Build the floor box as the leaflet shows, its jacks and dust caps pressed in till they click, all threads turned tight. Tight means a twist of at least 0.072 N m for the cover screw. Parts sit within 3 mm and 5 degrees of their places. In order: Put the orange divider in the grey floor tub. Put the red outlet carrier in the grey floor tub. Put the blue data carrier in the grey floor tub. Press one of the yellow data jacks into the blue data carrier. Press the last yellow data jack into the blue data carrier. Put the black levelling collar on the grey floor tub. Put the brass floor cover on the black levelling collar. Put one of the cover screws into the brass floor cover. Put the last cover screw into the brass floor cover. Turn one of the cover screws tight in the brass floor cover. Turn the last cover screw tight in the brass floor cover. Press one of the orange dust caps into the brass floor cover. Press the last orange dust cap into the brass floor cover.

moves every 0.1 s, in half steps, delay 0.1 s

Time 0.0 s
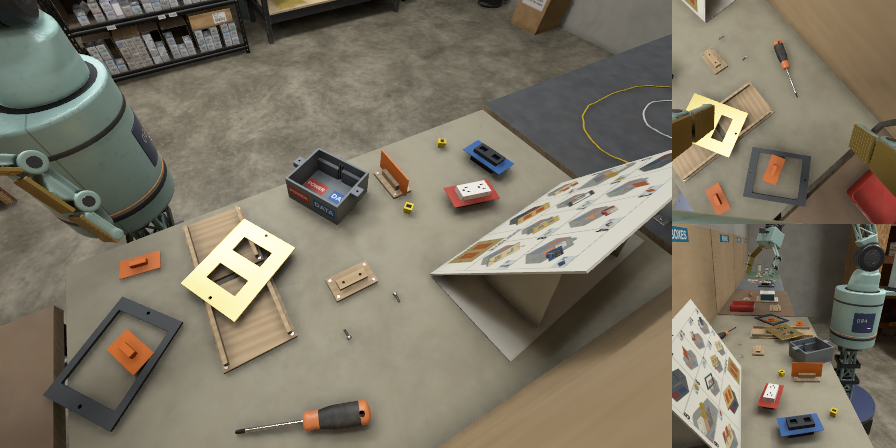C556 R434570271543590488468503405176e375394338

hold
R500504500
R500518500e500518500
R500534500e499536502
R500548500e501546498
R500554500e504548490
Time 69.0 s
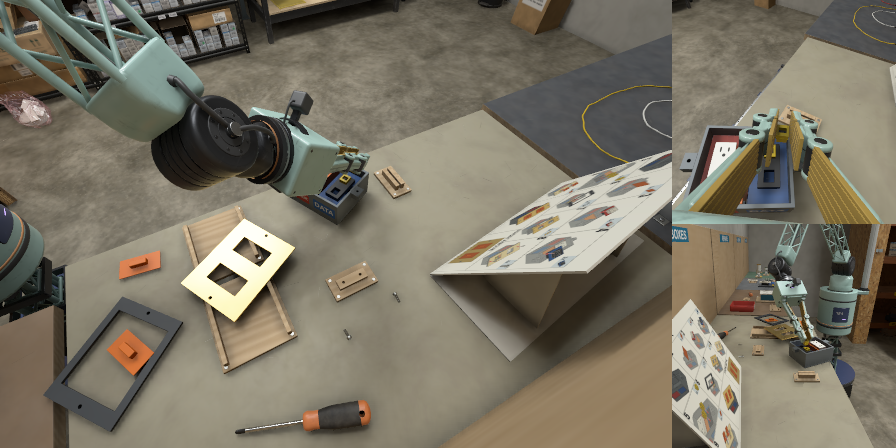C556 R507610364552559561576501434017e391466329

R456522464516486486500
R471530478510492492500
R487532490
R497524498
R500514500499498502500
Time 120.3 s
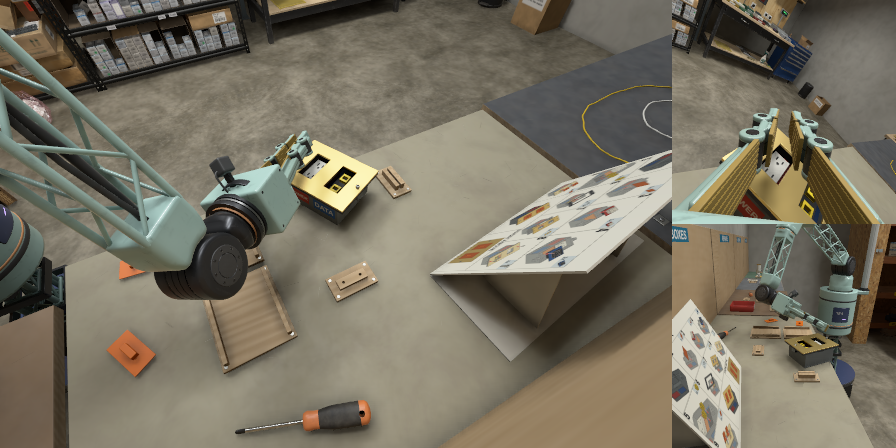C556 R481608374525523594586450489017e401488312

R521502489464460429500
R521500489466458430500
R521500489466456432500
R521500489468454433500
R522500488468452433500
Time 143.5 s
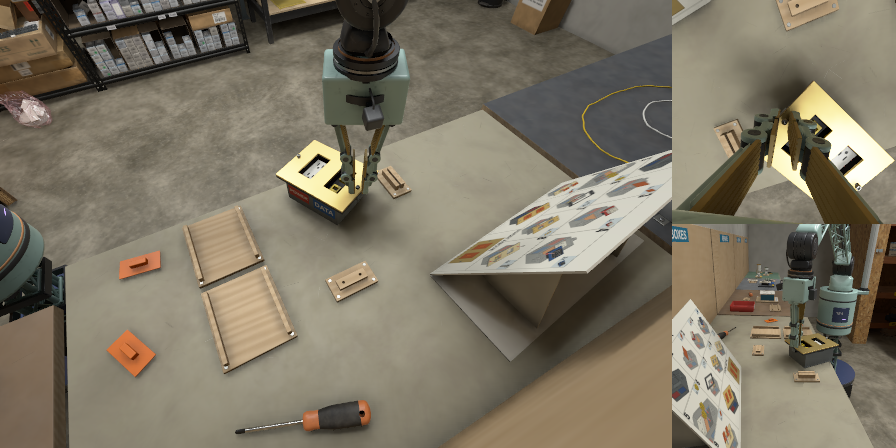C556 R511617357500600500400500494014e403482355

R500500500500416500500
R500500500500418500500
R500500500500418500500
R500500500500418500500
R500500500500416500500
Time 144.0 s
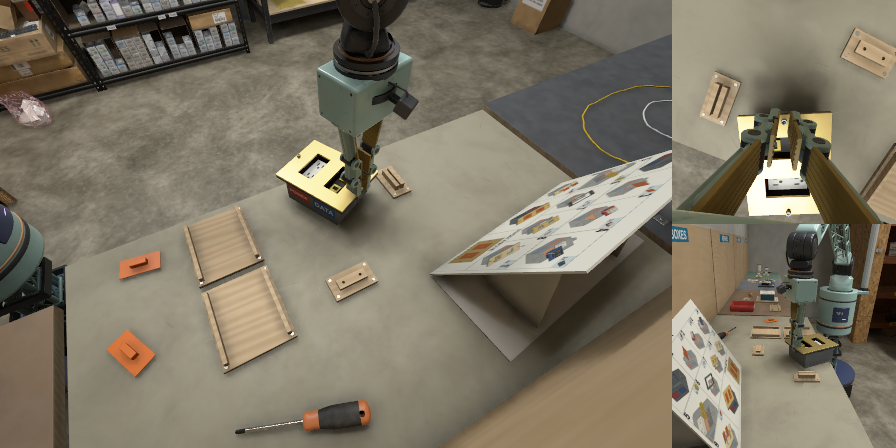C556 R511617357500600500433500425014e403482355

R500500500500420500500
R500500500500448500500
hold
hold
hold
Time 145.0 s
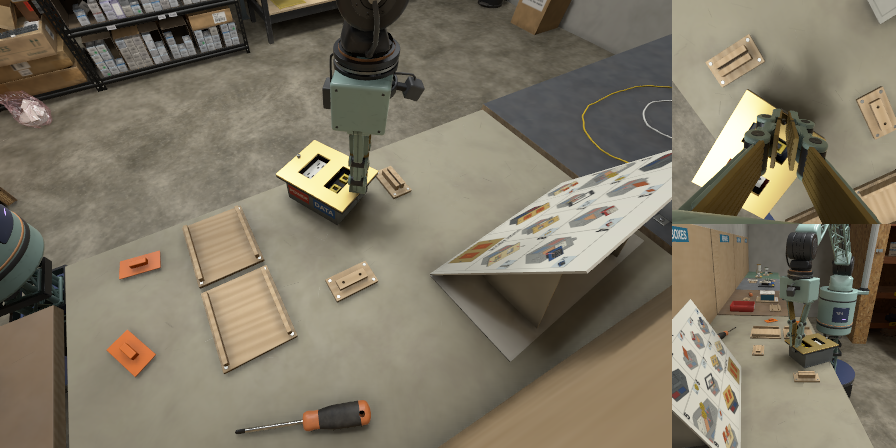C556 R511617357500600500482500402008e403482355

hold
R500500500500516500500
R500500500500548500500
R500500500500574500500
R500500500500582500500
R500500500500582500500
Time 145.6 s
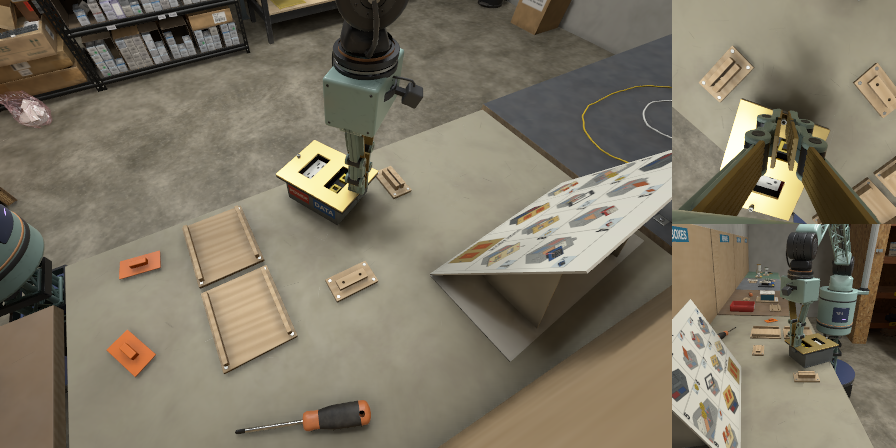C556 R511617357500600500452500412007e403482355

R500500500500582500500
R500500500500582500500
R500500500500582500500
R500500500500582500500
R500500500500582500500
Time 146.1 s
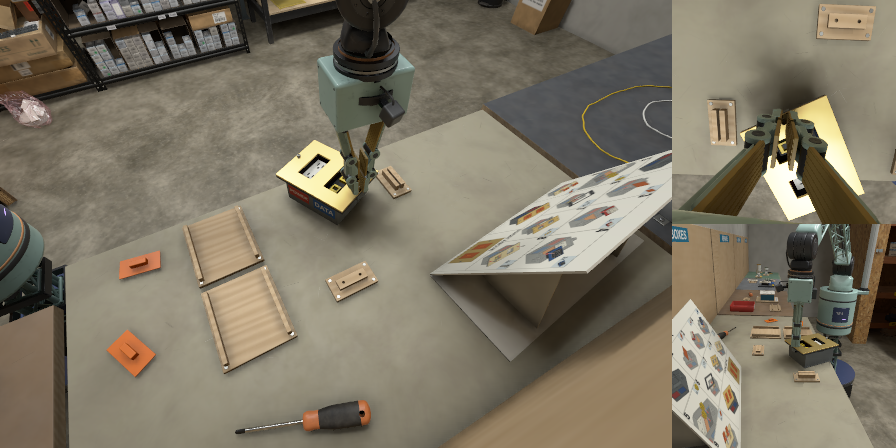C556 R511617357500600500405500470007e403482355

R500500500500582500500
R502500501500582500500
R502500501500582500500
R502500501501582498500
R502500501501582498500
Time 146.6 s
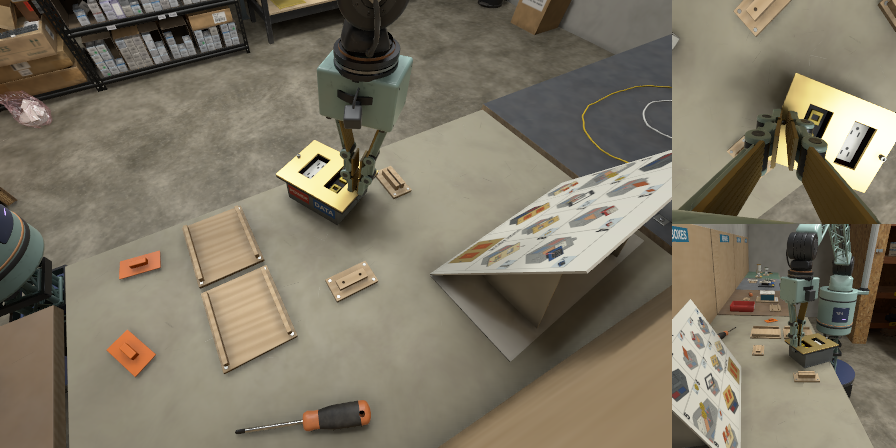C556 R510617357500600500411500546007e404483355

R502500501501582498500
R502500501500584500500
R503500499500584500500
R503500499500582500500
R503500499501582498500
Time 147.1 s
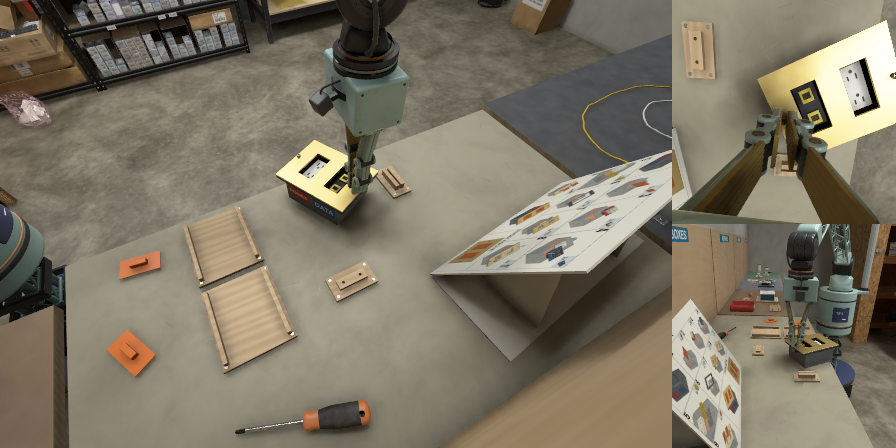C556 R510617357500600499469500595007e403482355

R503500499501582498500
R503500499501582498500
R503500499500582500500
R503500499500582500500
R503500499501582498500
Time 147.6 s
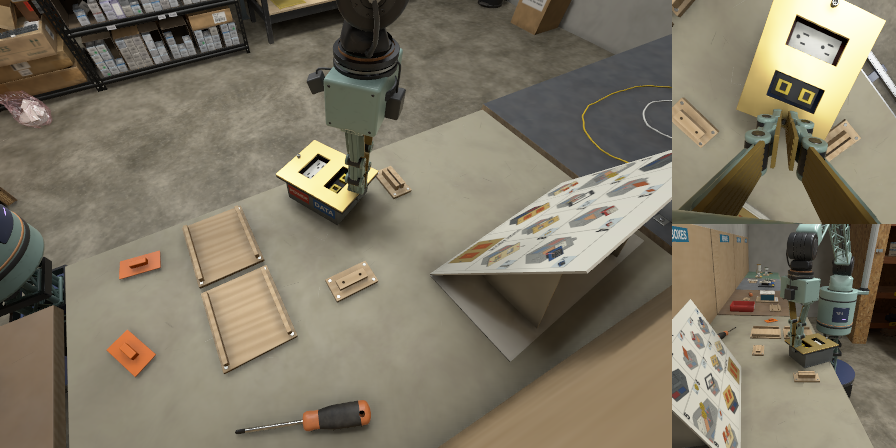C556 R510617357500600500544500590007e404483355

R501500498499582497500
R501500498498582499500
R501500498500584500500
R501500498500584500500
R501500498501582498500
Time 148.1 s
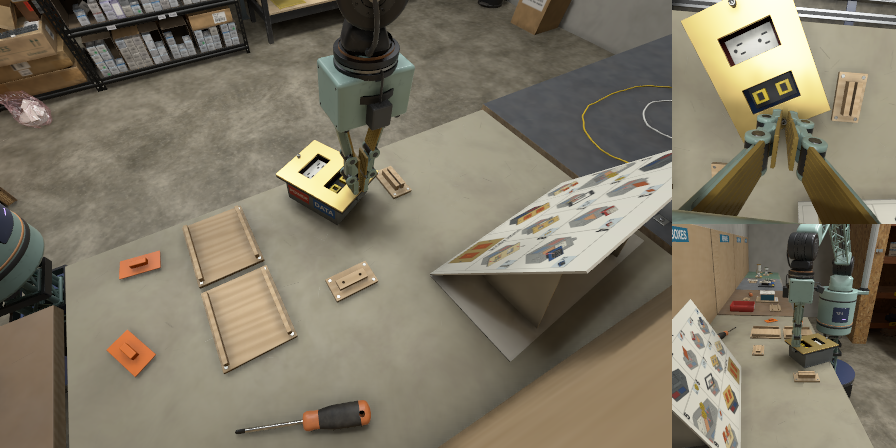C556 R511617357500600500594500533007e403482355

R501500498500582500500
R501500498500582500500
R501500498500582500500
R501500498499582497500
R501498498500582500500
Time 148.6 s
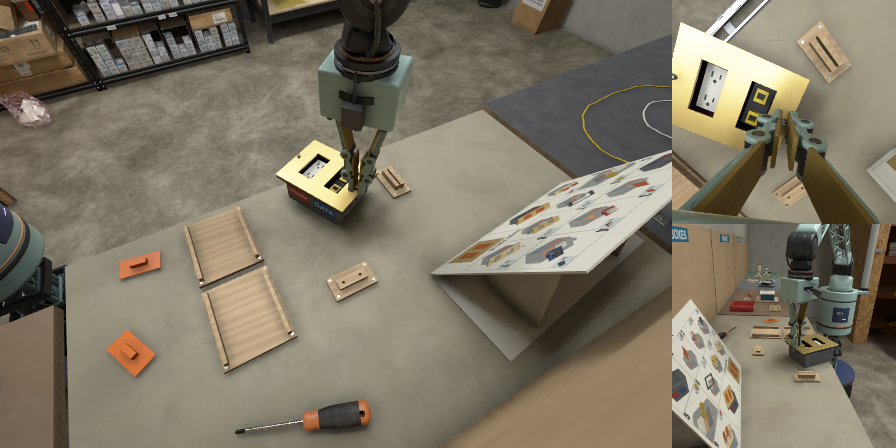C556 R511617357500600500591500458007e404483355

R501498498500582500500
R501498498500582500500
R500498500499582497500
R500498500500562500500
R500498500500528500500
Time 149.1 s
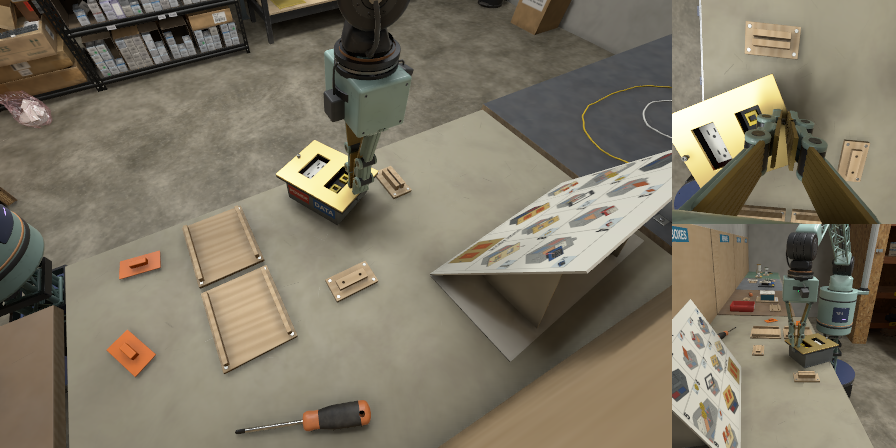C556 R511617357500600500536500407007e403482355

hold
hold
R500500500500500500500
R500500500500500500510
R500500500500500500507
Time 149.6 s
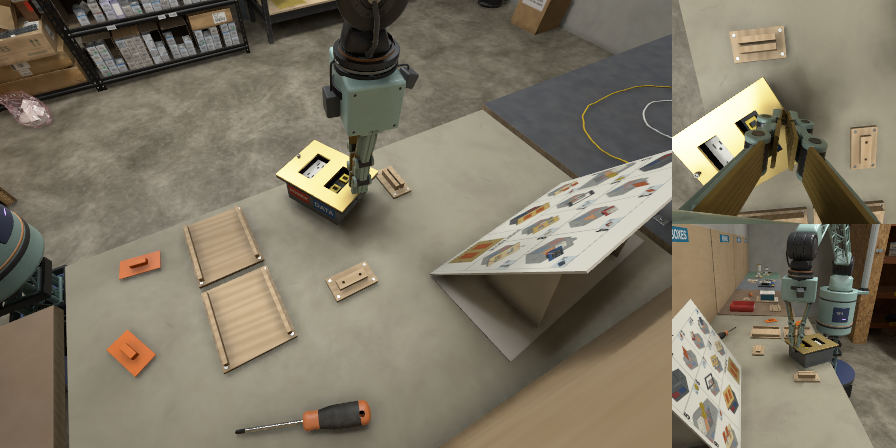C556 R511617357500600500524500403007e403482355

hold
hold
hold
R500500500
hold
R500500500500478500500
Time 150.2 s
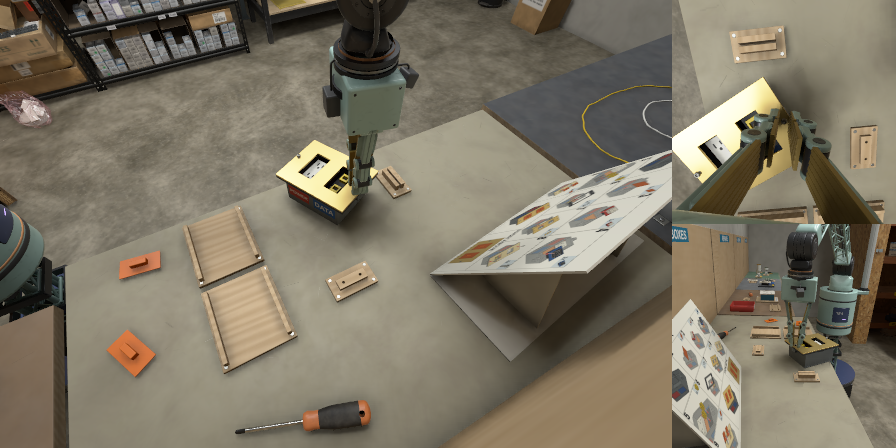C556 R511617357500600500524500403015e403482355

R500500500500446500500
R500500500500424500500
R500500500500418500500
R500500500500418500500
R500500500500418500500
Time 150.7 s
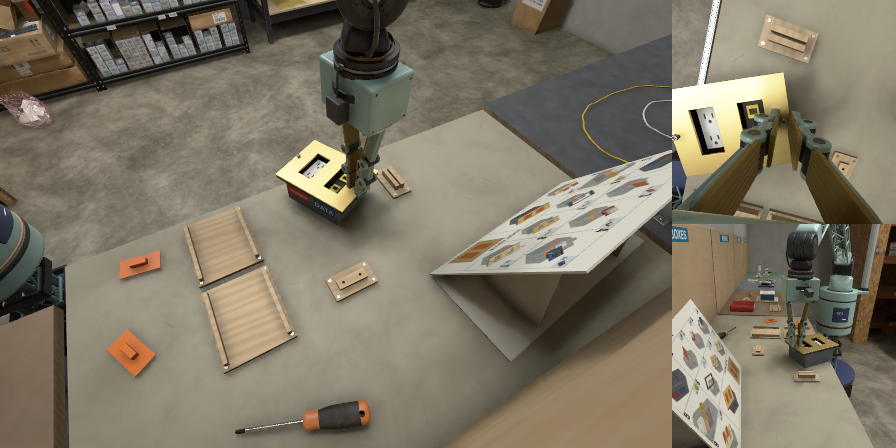C556 R511617357500600500567500426015e403482355

R501500498500418500500
R501500498500418500500
R500500500500418500500
R500500500500418500500
R500500500500418500500
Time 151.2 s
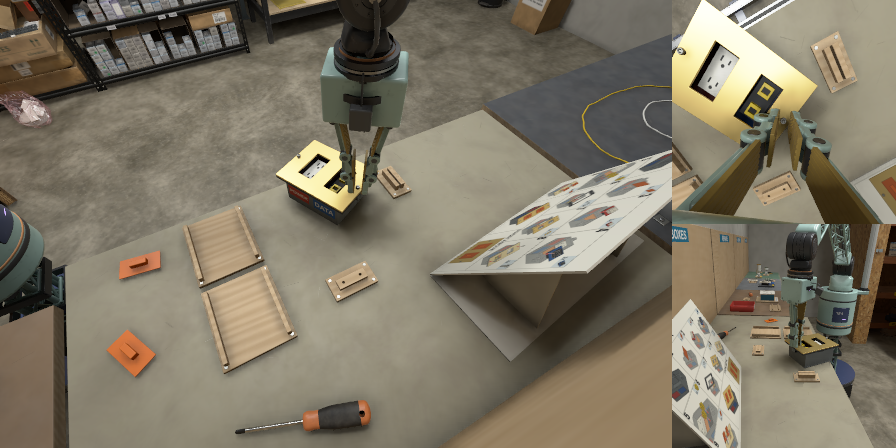C556 R511617357500600500600500494015e403482355

R500500500500418500500
R500500500498418499500
R500500500498416499500
R500500500500418500500
R500500500500418500500
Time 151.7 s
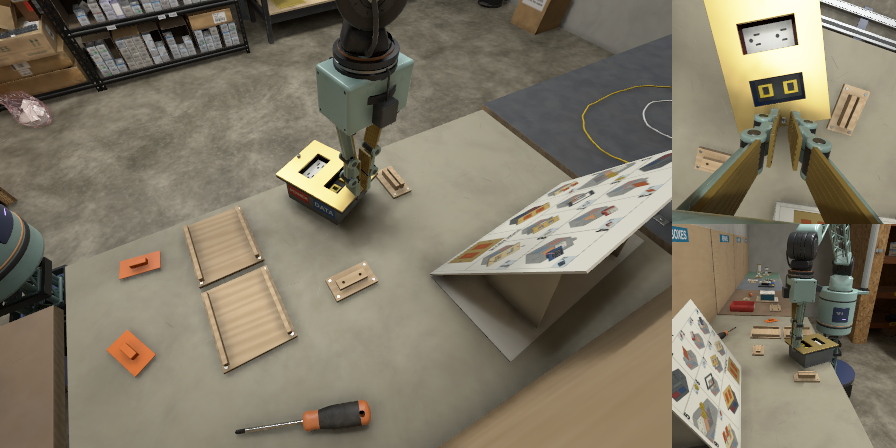C556 R511617357501600500575500566015e403482355

R500500500499418502500
R499500502499418502500
R500502500500418500500
R498500499500418500500
R500500500500418500500
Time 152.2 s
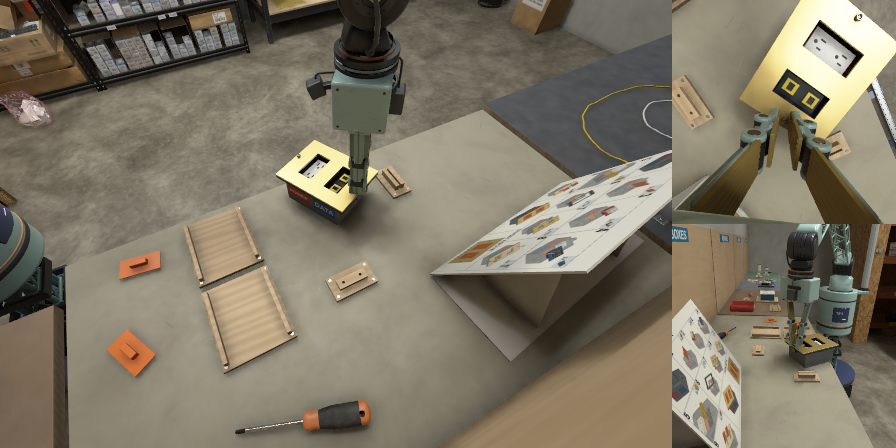C556 R511617357500600500508500600015e403482355

R500500500500418500500
R500500500500418500500
R500500500500418500500
R500500500500418500500
R500500500500418500500
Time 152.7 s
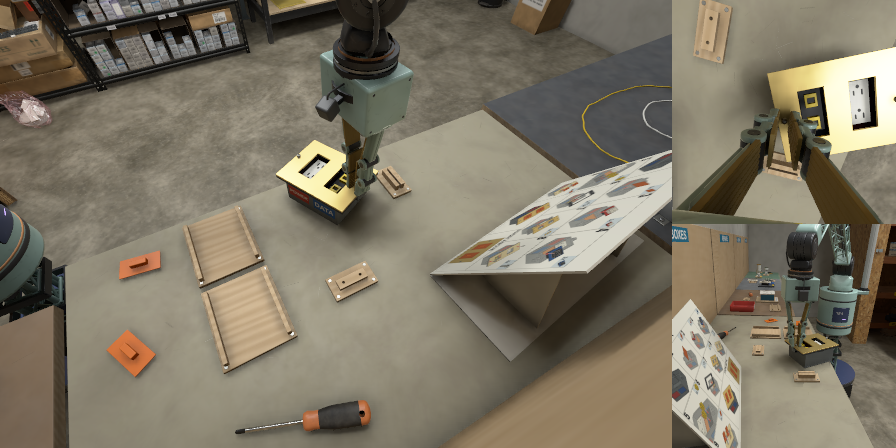C556 R511617357500600500436500577015e403482355

R500500500500418500500
R500500500500418500500
R500500500500418500500
R500500500500418500500
R500500500498418499500
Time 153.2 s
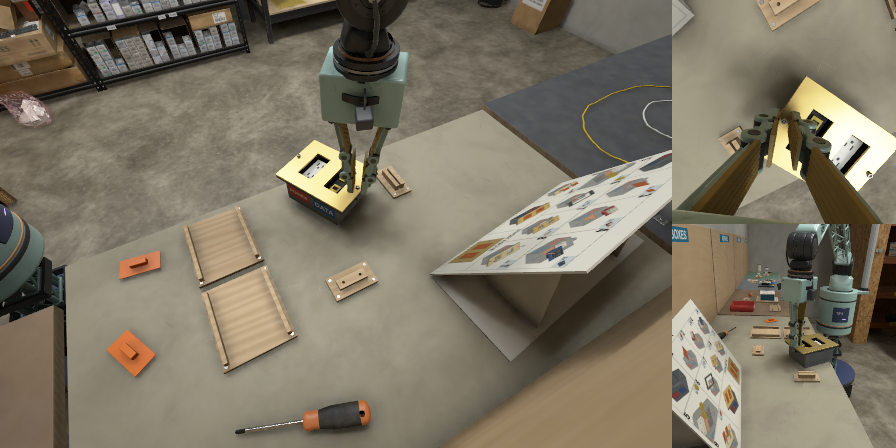C556 R511617357500600500401500510015e403482355

R501500498498418499500
R500500500500418500500
R500502500500418500500
R500500500500418500500
R500500500500418500500
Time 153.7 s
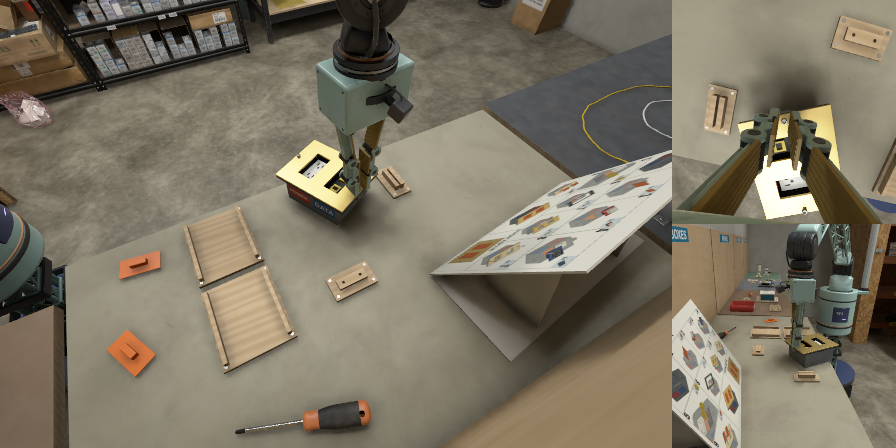C556 R511617357500600500421500438015e403482355

R500500500500416500500
R500500500500420500500
R500500500500446500500
R500500500500478500500
hold
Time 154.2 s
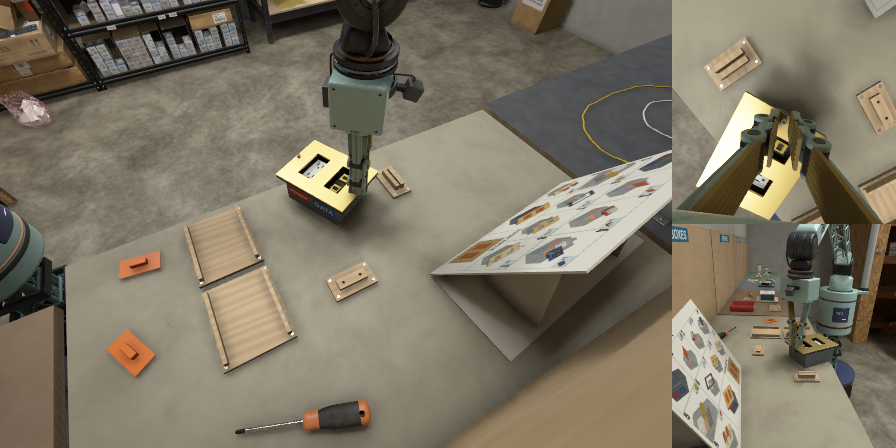C556 R511617357500600500479500402015e403482355

hold
R500500500500502500486
hold
hold
hold
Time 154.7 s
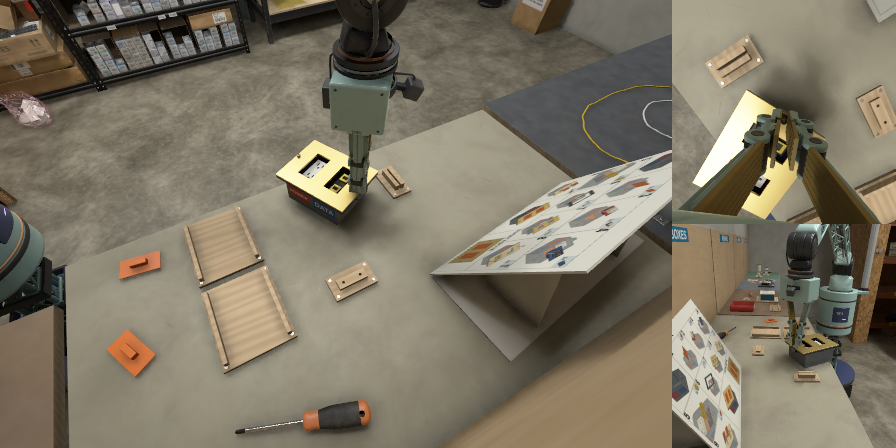C556 R511617357500600500481500402008e403482355

R500500500500512500500
R500500500500544500500
R500500500500572500500
R500500500500582500500
R500500500500582500500
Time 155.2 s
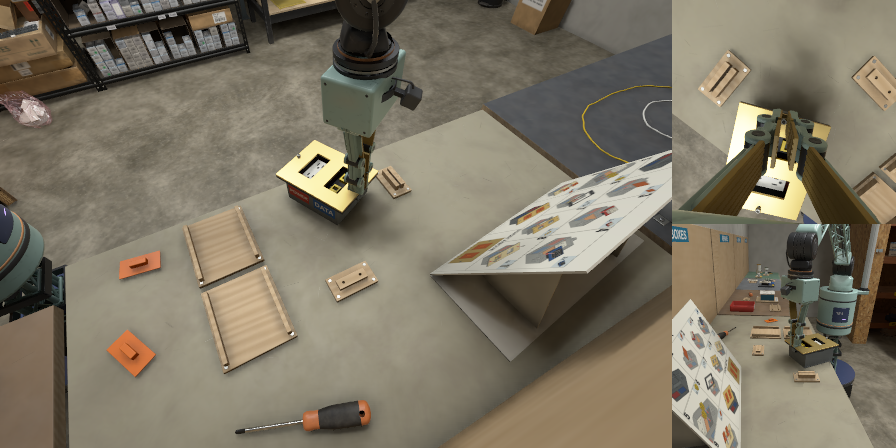C556 R511617357501600500446500416007e403482355

R500500500500582500500
R500500500500582500500
R500500500500582500500
R500500500500582500500
R500500500500582500500
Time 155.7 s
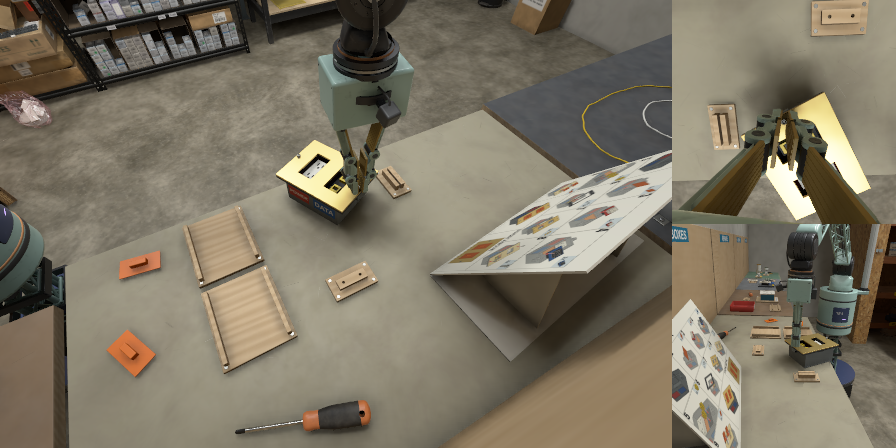C556 R511617357500600499403500477007e403482355

R500500500500582500500
R500500500501584498500
R500500500501582498500
R502500501500582500500
R502500501502582501500
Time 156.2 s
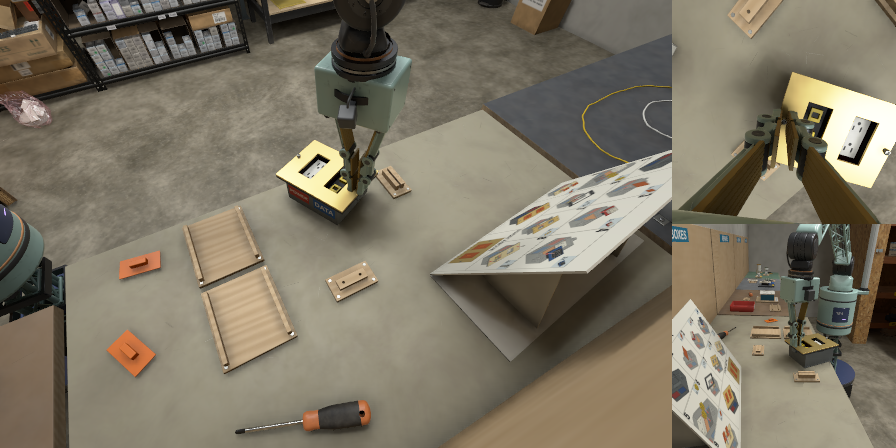C556 R510617357501600500414501552007e403482355

R502500501500582500500
R503500499501584498500
R502500501500584500500
R503500499501582498500
R502500501501580498500
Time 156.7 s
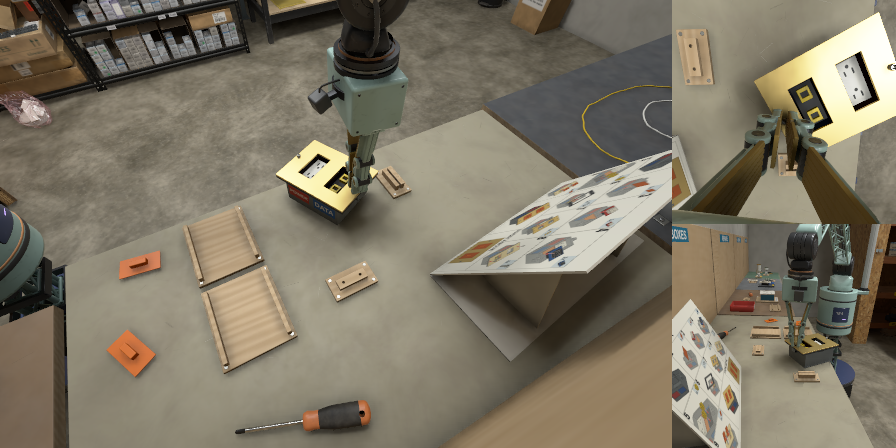C556 R510617357500600500476500597007e403483355

R503500499501582498500
R503500499500584500500
R503500499500582500500
R503500499500582500500
R501500498501582498500
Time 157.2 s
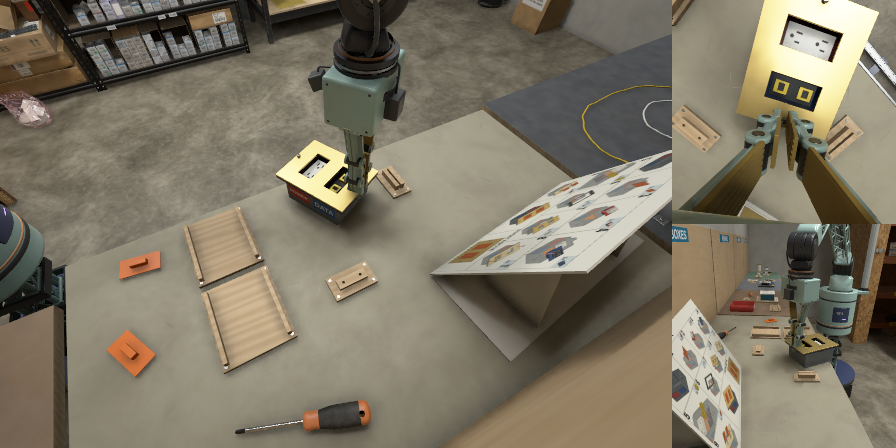C556 R510617357500600500550500586007e403483355

R501500498501582498500
R501500498500582500500
R501500498500582500500
R501500498500582500500
R501500498498582499500
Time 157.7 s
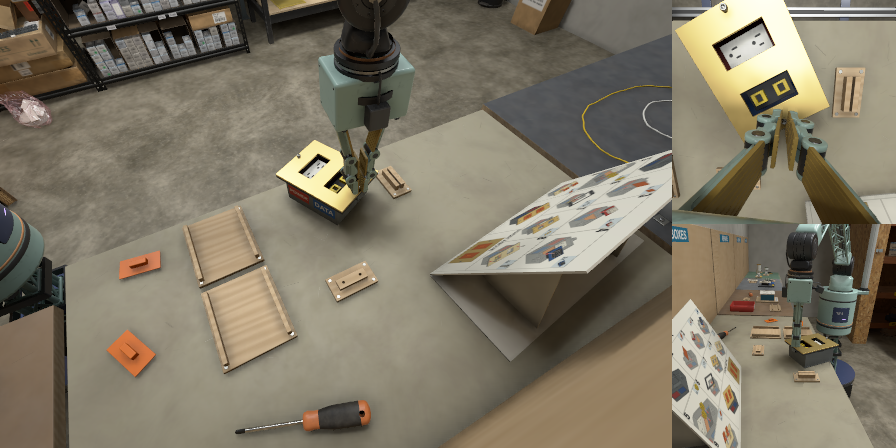C556 R511617357500600500596500526007e403482355

R501500498500582500500
R501500498500582500500
R501500498501584498500
R501500498500584500500
R501500498500582500500
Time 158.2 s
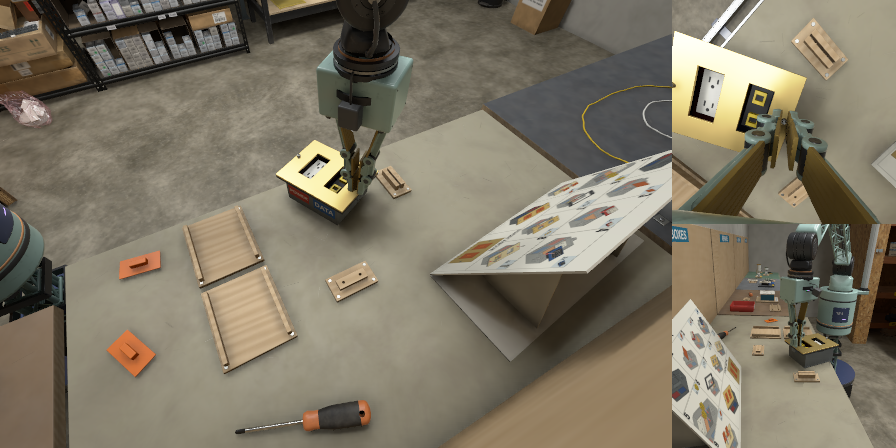C556 R511617357500600500587500451007e403482355

R501500498500582500500
R500500500498582499500
R500500500500582500500
R500500500500564500500
R501500498500530500500
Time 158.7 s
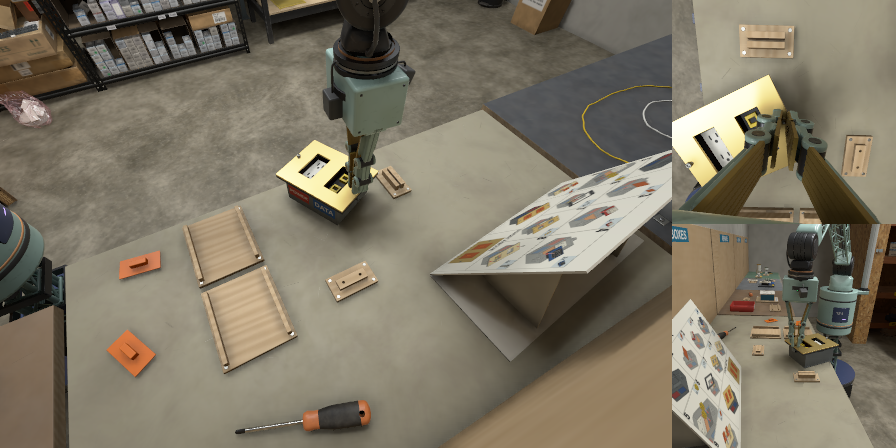C556 R511617357500600500530500404007e403482355

hold
R501500498500500500500
hold
R500500500500500500510
R500500500500500500506
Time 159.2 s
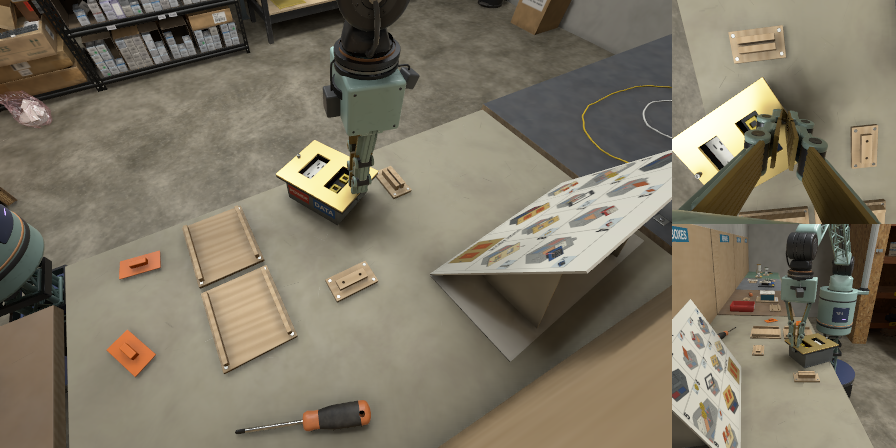C556 R511617357500600500522500403008e404483355

hold
hold
R500500500500482500500
R500500500500450500500
R500500500500426500500
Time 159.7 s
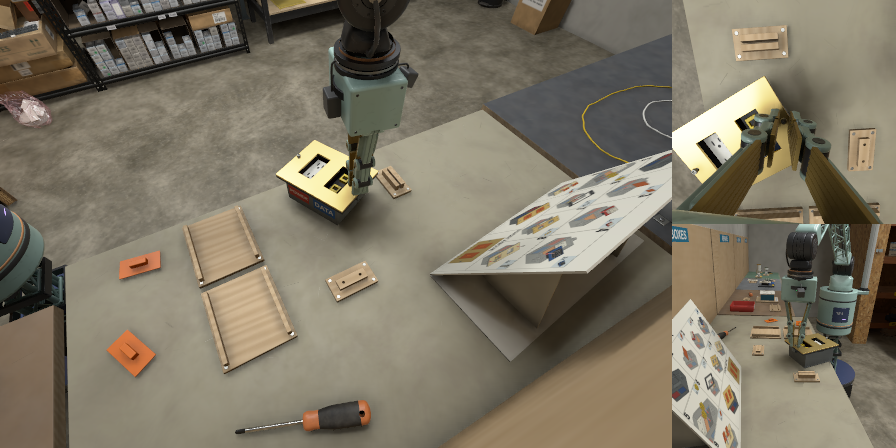C556 R511617357500600500532500405014e403483355

R500500500500420500500
R500500500500420500500
R500500500500420500500
R500500500500420500500
R500500500500420500500
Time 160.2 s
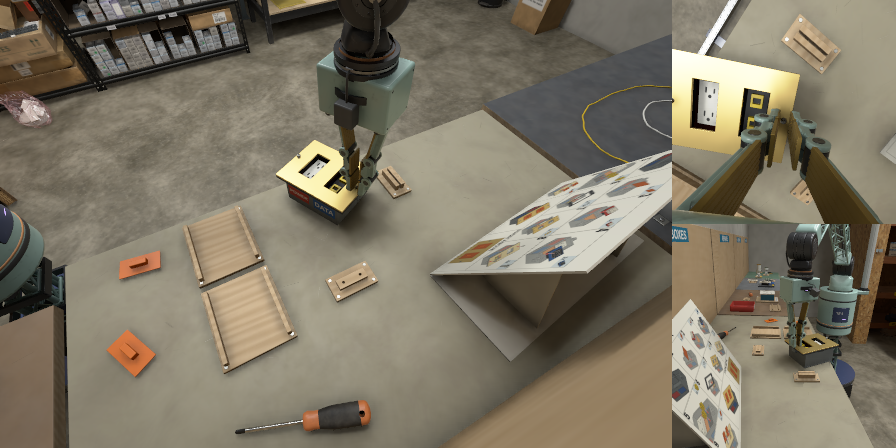C556 R511617357500600500588500452014e403482355

R500500500500420500500
R500500500500420500500
R500500500500420500500
R500500500500420500500
R500500500500420500500
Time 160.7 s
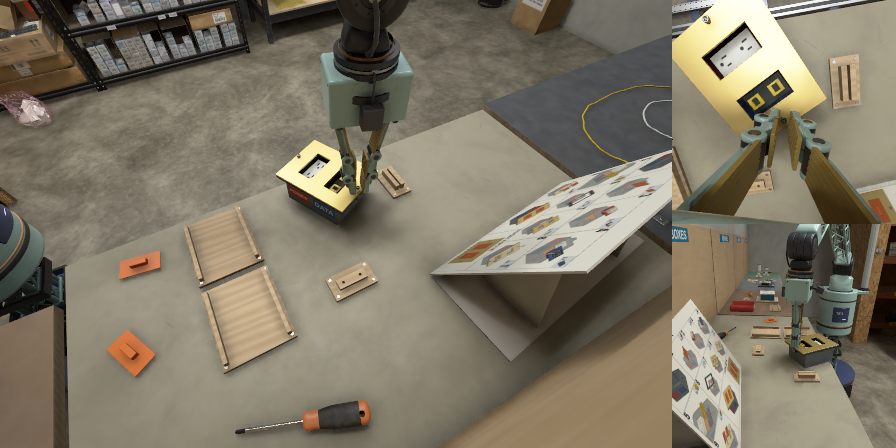C556 R511617357500600500597500525014e403482355

R500500500500420500500
R500500500500420500500
R500500500500420500500
R500500500500420500500
R500500500500420500500
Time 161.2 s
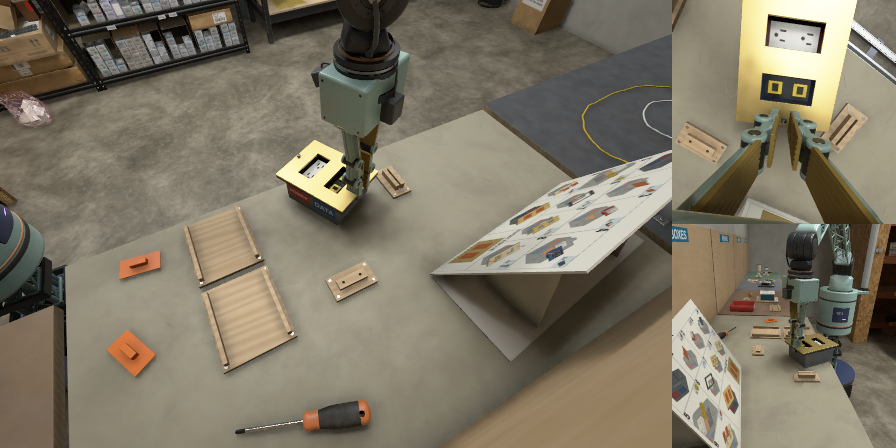C556 R511617357500600500553500585014e403482355

R500500500498420499500
R500500500498420499500
R500500500500420500500
R500500500500420500500
R500500500500420500500
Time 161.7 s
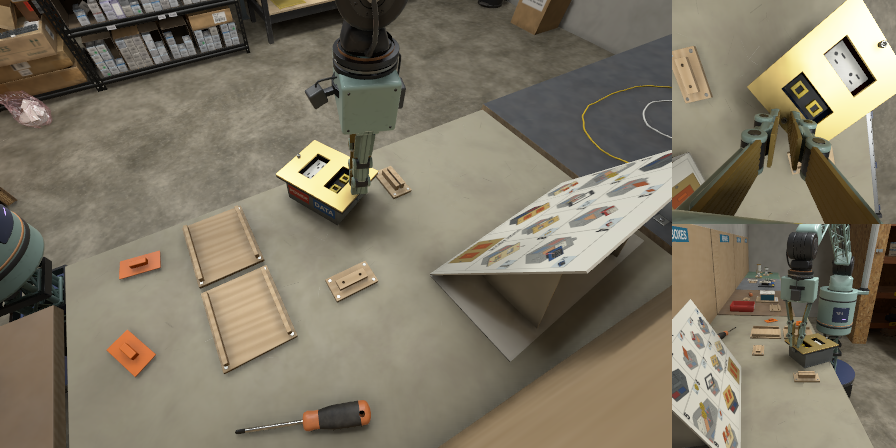C556 R511617357501600500480500598014e403482355

R500500500499420502500
R500502500499420502500
R500500500500438500500
R500500500500470500500
hold
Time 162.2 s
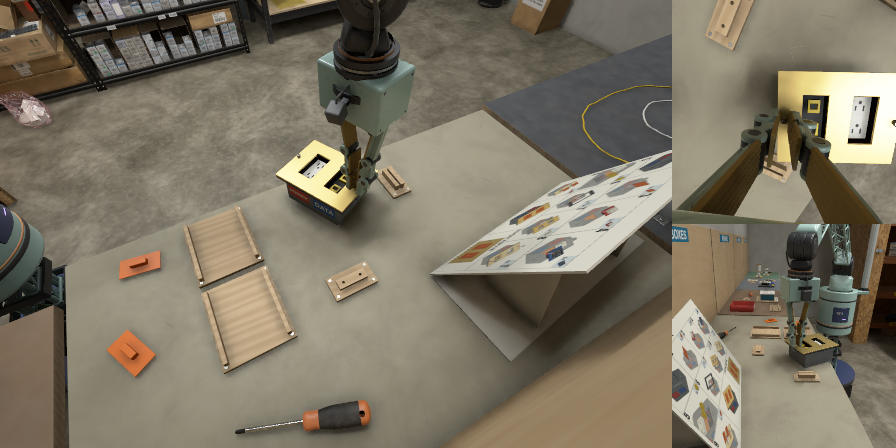C556 R511616357500600500425500566014e403482355

hold
hold
R500506500
R500508500500500500486
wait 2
R501508498
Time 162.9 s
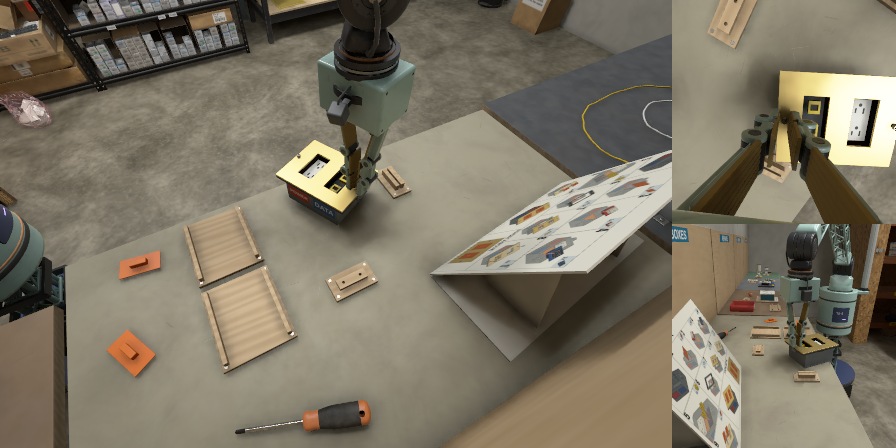C556 R511617357500600500424500565010e404483355

hold
hold
R500508500500506500500
R500508500500534500500
R501508498500564500500
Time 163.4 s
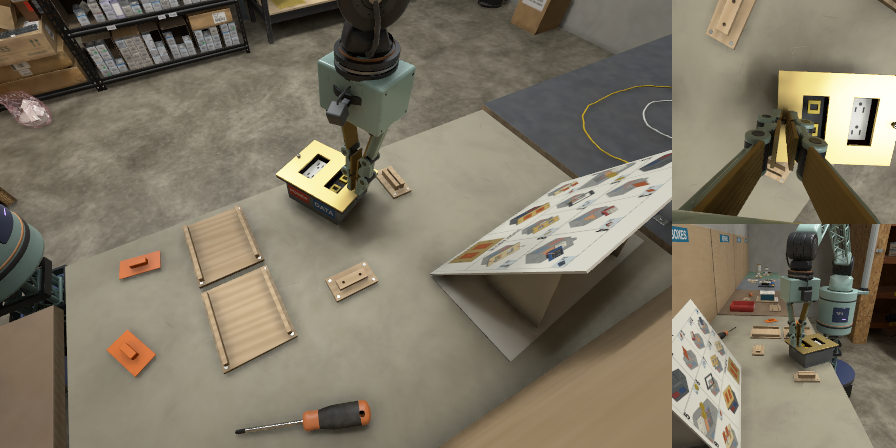C556 R511617357500600500427500568007e404483355

R501508498500578500500
R501508498500582500500
R500508500500584500500
R500508500500584500500
R500508500500582500500
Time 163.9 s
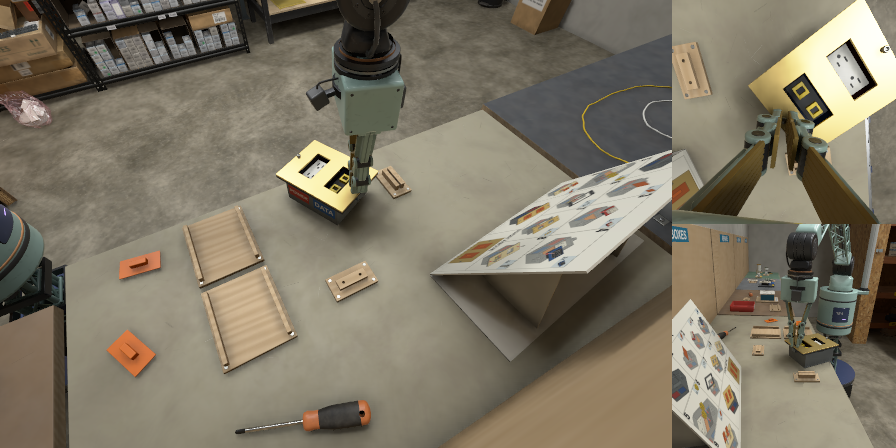C556 R511617357500600500491500600007e404483355

R500508500500582500500
R500508500500582500500
R500508500500582500500
R500508500500582500500
R500508500500582500500
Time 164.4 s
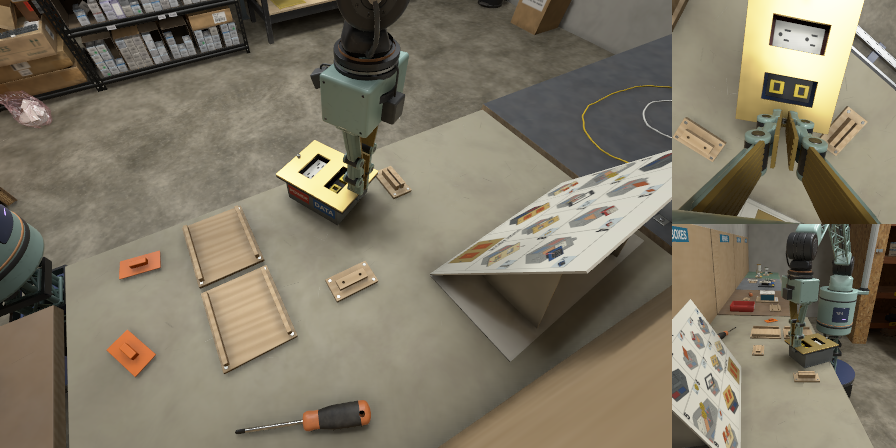C556 R511617357500600500555500583007e404483355

R500508500500582500500
R500508500500582500500
R500508500500582500500
R500508500500582500500
R500508500500582500500
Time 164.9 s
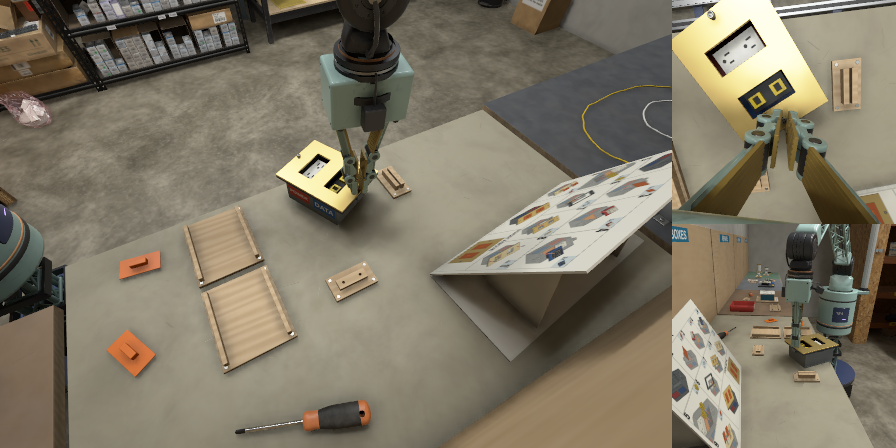C556 R511617357500600500599500516008e404483355

R500508500500582500500
R502508501500582500500
R502508501500584500500
R502508501500584500500
R500508500498582499500
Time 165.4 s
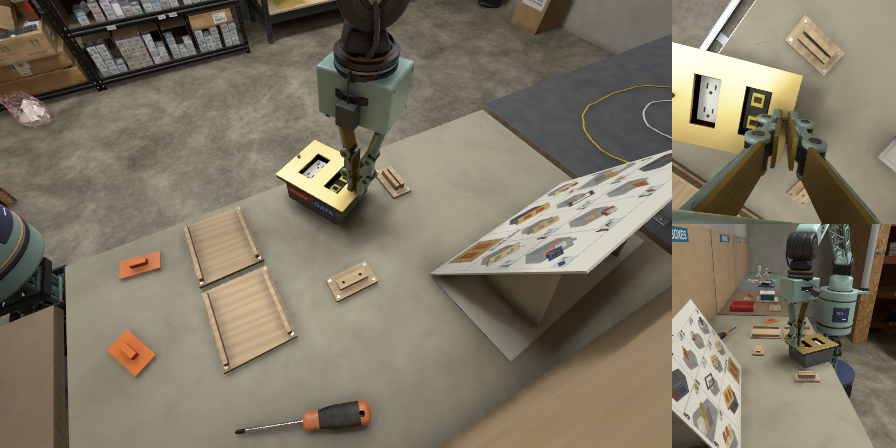C556 R511617357500600500582500443008e404483355

R500508500498582499500
R500508500500582500500
R500508500500576500500
R501508498501550498500
hold
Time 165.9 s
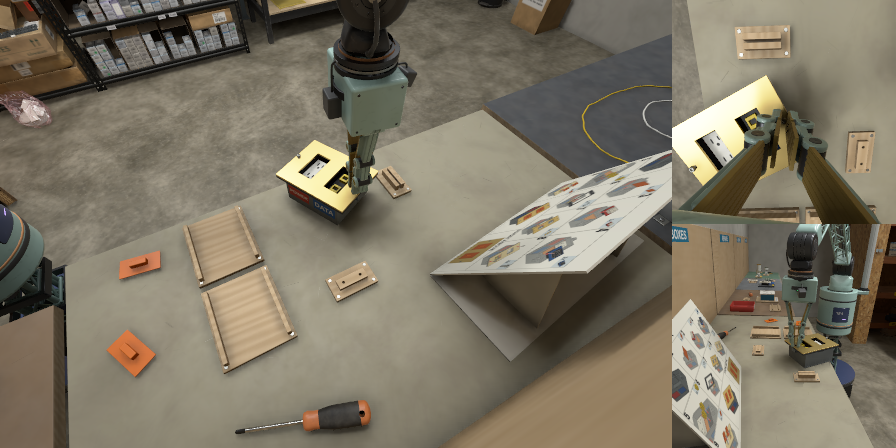C556 R511617357500600500526500403008e404483355

R500508500500504500500
hold
R500500500500500500500
hold
hold
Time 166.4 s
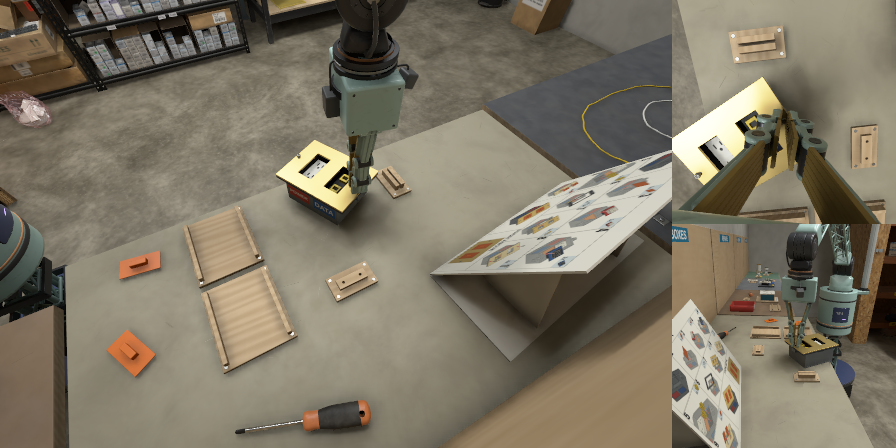C556 R511617357500600500523500403007e403482355

hold
R500500500500500500510
R500500500500500500509
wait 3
R500494500
R500484500
